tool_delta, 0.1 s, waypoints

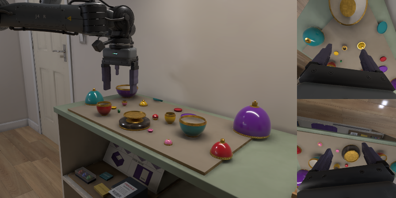R -87 156 718, 0 100 0, -91 0 41, 86. L -104 171 1135, 0 100 0, 100 0 -8, 82. Base. Camera 335, 1 26 97, 100 -2 0

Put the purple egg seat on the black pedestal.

R499500499500500501500 L500501500500500499500 B517484535
